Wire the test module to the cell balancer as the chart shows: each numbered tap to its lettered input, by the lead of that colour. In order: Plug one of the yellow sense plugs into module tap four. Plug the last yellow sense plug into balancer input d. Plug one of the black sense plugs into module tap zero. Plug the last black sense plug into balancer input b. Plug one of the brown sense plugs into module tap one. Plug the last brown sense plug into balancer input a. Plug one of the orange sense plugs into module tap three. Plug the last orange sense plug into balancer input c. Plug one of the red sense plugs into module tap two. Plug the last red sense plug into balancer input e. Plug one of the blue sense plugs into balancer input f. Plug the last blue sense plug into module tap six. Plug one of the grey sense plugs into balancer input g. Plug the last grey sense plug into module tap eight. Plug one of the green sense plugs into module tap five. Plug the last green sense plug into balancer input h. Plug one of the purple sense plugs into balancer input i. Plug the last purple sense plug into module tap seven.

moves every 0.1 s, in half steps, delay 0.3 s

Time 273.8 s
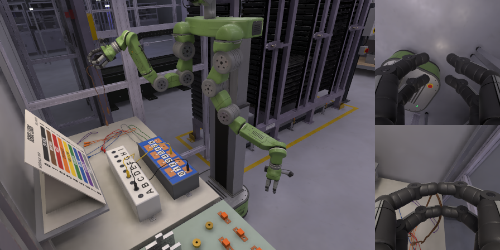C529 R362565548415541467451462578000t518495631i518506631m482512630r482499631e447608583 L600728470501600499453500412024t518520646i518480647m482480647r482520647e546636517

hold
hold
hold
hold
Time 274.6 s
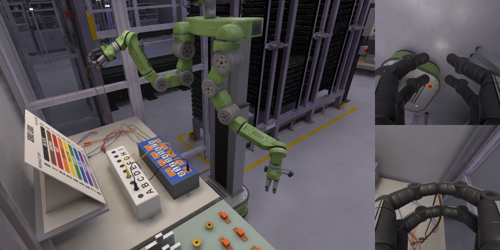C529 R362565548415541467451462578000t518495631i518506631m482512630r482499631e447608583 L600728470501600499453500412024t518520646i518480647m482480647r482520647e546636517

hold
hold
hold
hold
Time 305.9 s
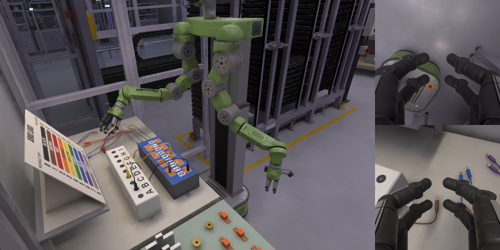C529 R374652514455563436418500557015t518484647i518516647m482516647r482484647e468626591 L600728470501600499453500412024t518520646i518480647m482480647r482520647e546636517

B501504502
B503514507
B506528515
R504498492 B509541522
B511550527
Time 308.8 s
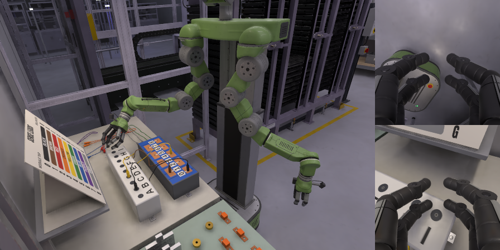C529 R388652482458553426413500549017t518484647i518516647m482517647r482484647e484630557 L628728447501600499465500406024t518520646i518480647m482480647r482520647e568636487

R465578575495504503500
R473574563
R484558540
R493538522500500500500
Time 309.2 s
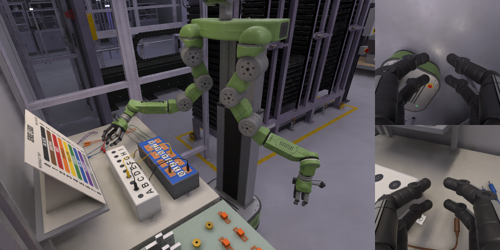C529 R378663503453543423414500552017t518484647i518516647m482517647r482484647e483634561 L628728447501600499465500406024t518520646i518480647m482480647r482520647e568636487

R498516508
hold
hold
hold
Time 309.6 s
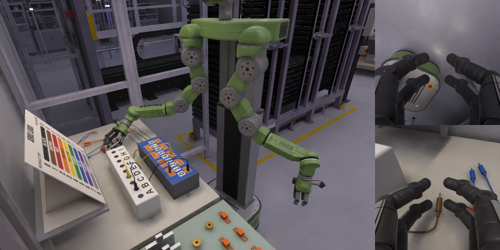C529 R374676513453542422415501552017t518484647i518516647m482517647r482484647e479637563 L628728448501600499465500406024t518520646i518480647m482480647r482520647e568636487

hold
hold
R500510500
R502522499
R502532499
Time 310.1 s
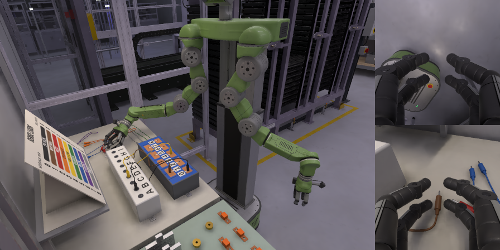C529 R374676513453542423415500553017t518484647i518516647m482517647r482484647e479636563 L628728448501600499465500406024t518520646i518480647m482480647r482520647e568636487

R502534499
R503528501501500502500
R503518501
hold
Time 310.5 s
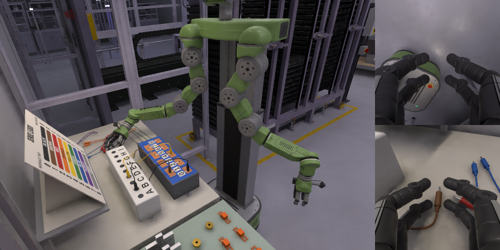C529 R374681512453542423415500552017t518484647i518516647m482517647r482484647e479637563 L628728447501600499465500406024t518520646i518480647m482480647r482520647e568636487

hold
Rt500503500i500496500m500497500r500503500
Rt500506500i500494500m500495500r500505500
Ri500494500m500495500
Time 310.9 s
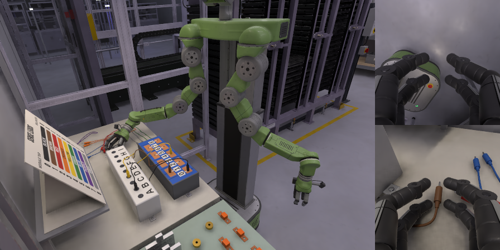C529 R374684512452542423415499552017t518484647i518516647m482517647r482484647e478638563 L628728448501600499465500406024t518520646i518480647m482480647r482520647e568636487

Rt500506500i500494500m500495500r500506500
Rt500505500i500494500m500495500r500506500
Rt500505500i500494500m500495500r500506500
Rt500504500i500495499m500494500r500507499
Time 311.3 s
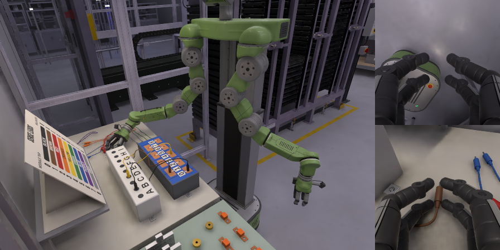C529 R374684512452542423415500552006t518489647i518511647m482512647r482487647e478638563 L628728448501600499465500406024t518520646i518480647m482480647r482520647e568636487

Rt500503498i500495497m500495497r500506497
Rt500503498i500494497m500494497r500507497
Rm500495497r500507496
Rr500507497
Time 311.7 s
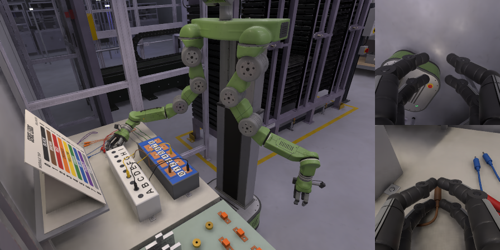C529 R374684512452542423415500552000t518494647i518507647m482509648r482490648e478638563 L628728448501600499465500406024t518520646i518480647m482480647r482520647e568636487

hold
hold
hold
hold
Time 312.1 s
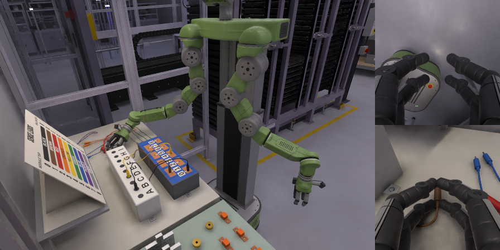C529 R374684512452542423415500552000t518493647i518506647m482509647r482490647e478638563 L628728447501600499465500406024t518520646i518480647m482480647r482520647e568636487

Rt500502499i500496498m500496498r500506498
Rt500498500i500501499m500499499r500502499
Rt500494500i500507500m500503500r500498500
Rt500493500i500508500m500504500r500496500
Rm500504500
Ri500503500r500496500
Rr500496500
Rr500496500
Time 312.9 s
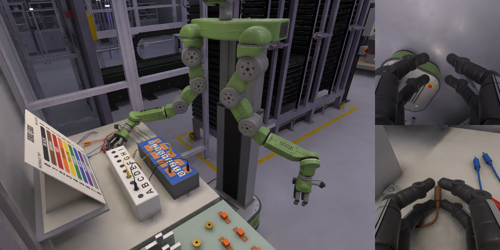C529 R374684512452542423415499553007t518488647i518511646m482512647r482489647e478638563 L628728447501600499465500406024t518520646i518480647m482480647r482520647e568636487

Rr500496500
R502502503
R503502505t500505500i500495500m500495500r500503501
Rr500503501
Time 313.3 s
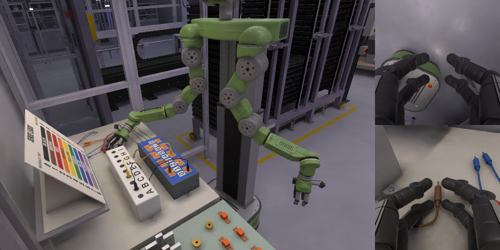C529 R374684512452542423415499552012t518486647i518514646m482514646r482486646e478638563 L628728448501600499465500406024t518520646i518480647m482480647r482520647e568636487

Rt500505500m500495500r500504500
Rt500505500i500495500m500495500r500506500
Rt500505500i500495500m500495500r500506499
Rt500504500i500495500m500495500r500506499
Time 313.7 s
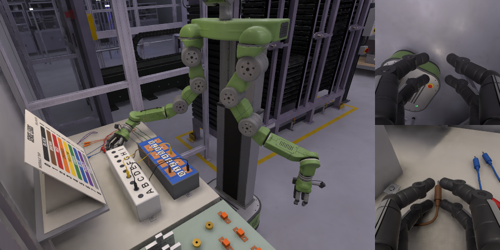C529 R374684513452542423415499552003t518491647i518510646m482510647r482486647e478638563 L628728448501600499465500406024t518520646i518480647m482480647r482520647e568636487

Rt500502499i500497499m500497499r500504498
Rt500503498i500495497m500495497r500507497
Rt500506497i500491496m500491496r500511496
Rt500510496i500487494m500486494r500515494
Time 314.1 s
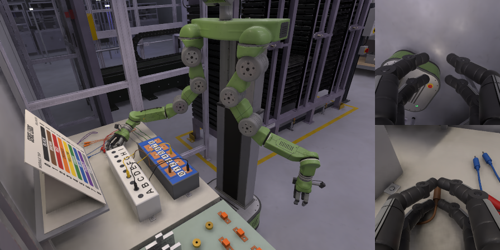C529 R374684513452542423415500552000t518494647i518507647m482507648r482488648e478638563 L628728448501600499465500406024t518520646i518480647m482480647r482520647e568636487

Rt500511495i500486493m500485493r500517493
Rm500485493
hold
hold
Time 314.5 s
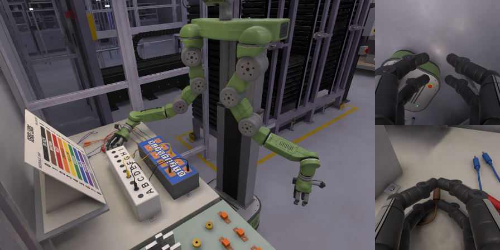C529 R374684513452542423415499552000t518495646i518506646m482506647r482489647e478638563 L628728447501600499465500406024t518520646i518480647m482480647r482520647e568636487

R505490497
R508474490
R515446475
R525426463
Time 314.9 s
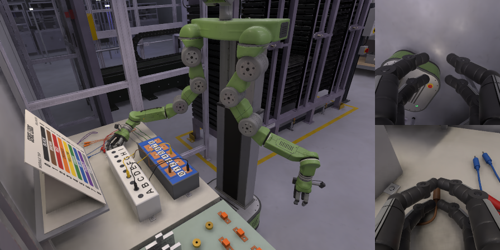C529 R374684513452542423415500552000t518495646i518506646m482506647r482489647e478638563 L628728447501600499465500406024t518520646i518480647m482480647r482520647e568636487

R534410450
R538402442500496500500
R539398437503490498500
R538400435507482495500
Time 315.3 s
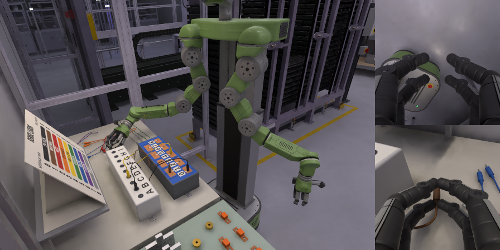C529 R378672507452543423415499553000t518495646i518506646m482506647r482490647e483637562 L627728448501600499465500406024t518520646i518480647m482480647r482520647e568636487

R535406435511476495500
R535410435515470494500
R536414432519464492500
R536420432522460492500
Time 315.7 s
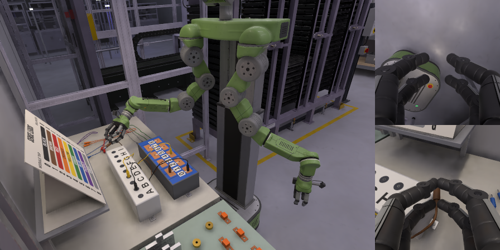C529 R386652493459546421411499546000t518495646i518506646m482506647r482490647e487632560 L628728447501600499465500406024t518520646i518480647m482480647r482520647e568636487

R537428433523458494500
R535434435524458496500
R535440435525456497500
R536444436526454499500
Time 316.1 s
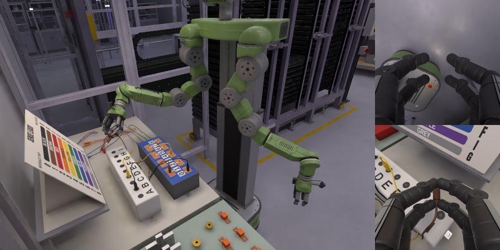C529 R395634477484560422402499519000t518495646i518506646m482506647r482490647e473621553 L628728447501600499465500406024t518520646i518480647m482480647r482520647e568636487

R537450438527454501500
R537456438527454503500
R538464439526452506500
R538468439527452508500
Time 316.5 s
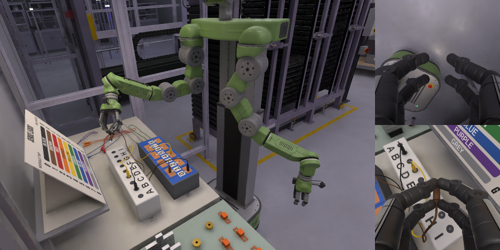C529 R403623464508574433401499487000t518495646i518506646m482506647r482490647e460606541 L628728447501600499465500406024t518520646i518480647m482480647r482520647e568636487

R538476442525452512500
R539482444525452515500
R540490446524450517500
R540494446522450519500
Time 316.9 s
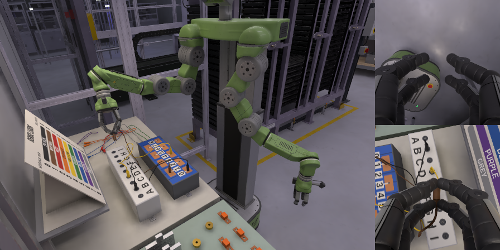C529 R410617453522585452409500458000t518495646i518506646m482506647r482490647e454593530 L628728447501600499465500406024t518520646i518480647m482480647r482520647e568636487

R540498448519450521500e510464427
R539500451519450524500e517474430
R539502454515450526500e524484432 Le498502501
R539500454514450527500e531490440 Le500498500
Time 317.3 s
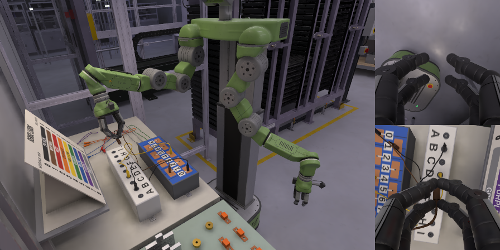C529 R418616442525594476431500428000t518495646i518506646m482506647r482490647e452580514 L628728447501600499465500406024t518520646i518480647m482480647r482520647e568636487

R538500457510448529500e539494447 Le500496500
R536502458509448530500e544500455 Le500496500
R534502462506446533500
R532504466503446532500
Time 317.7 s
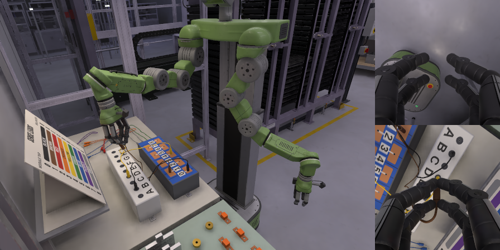C529 R425617432513599495462500408000t518495646i518506646m482506647r482490647e457576500 L628728447501600499465500406024t518520646i518480647m482480647r482520647e568637487

R531504467498446533500
R529506468497446534500
R527504472494444533500
R526506475491444533500
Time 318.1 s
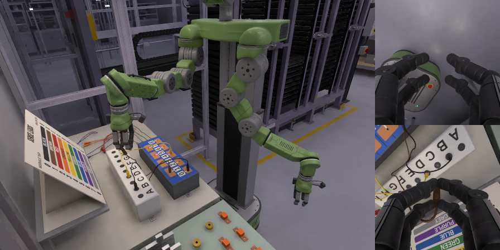C529 R432618423491600500500500400000t518495646i518506646m482506647r482490647e466578491 L628728447501600500465500406024t518520646i518480647m482480647r482520647e568636487

R526510475489446530500
R527522476488452525500
R532556473491470516500
R537590472
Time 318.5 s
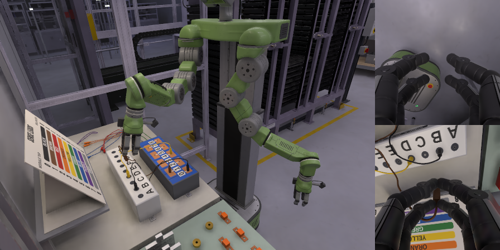C529 R437620415469594485544500410000t518495646i518506646m482506647r482490647e477595491 L628728447501600500465500406024t518520646i518480647m482480647r482520647e568636487

R532602476
R525592483498500501500
R514568493
R509542499
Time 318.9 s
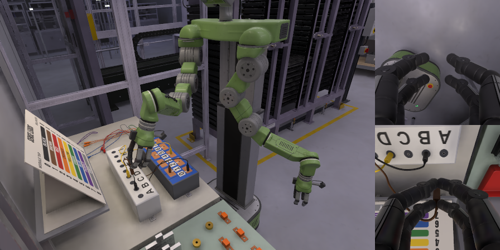C529 R443633410465591477555500417000t518495646i518506646m482506647r482490647e481604493 L628728447501600499465500406024t518520646i518480647m482480647r482520647e568636487

R504518502
hold
hold
R499508503e499490503 Le505488497
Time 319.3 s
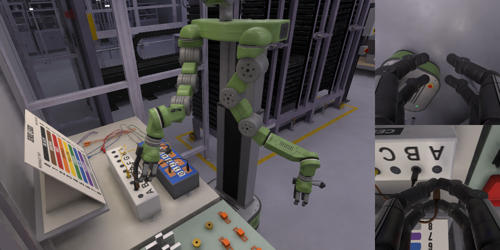C529 R446646407465591477555500417000t518495646i518506646m482506647r482490647e484610495 L628728447501600499465500406024t518520646i518480647m482480647r482520647e568636487

R499518503e501494504
R499526503
R502530503
R501518502
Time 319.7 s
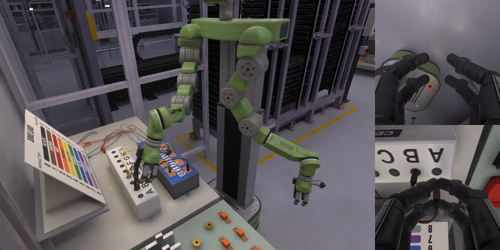C529 R446647407465591477555500417000t518495646i518506646m482506647r482490647e484609495 L628728447501600500465500406024t518520646i518480647m482480647r482520647e568636487

R501514502
R499510503
R501510504
R499510503
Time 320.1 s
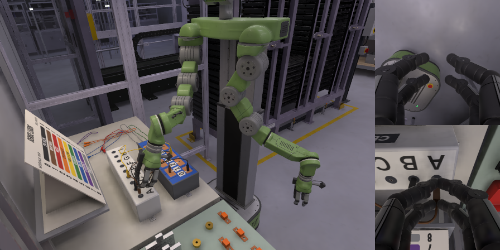C529 R446653407465591477555500417000t518495646i518506646m482506647r482490647e484610496 L628728447501600500465500406024t518520646i518480647m482480647r482520647e568635487

R499512503
R501510504
R501508504
hold
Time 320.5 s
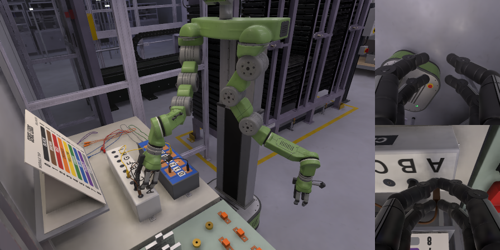C529 R446654407464590476555500417000t518495646i518506646m482506647r482490647e484611496 L628728447501600499465500406024t518520646i518480647m482480647r482520647e568635487

hold
R501514504t500514493i500480490m500479489r500521490
R499516503t500516492i500477488m500476487r500524488
R501522504
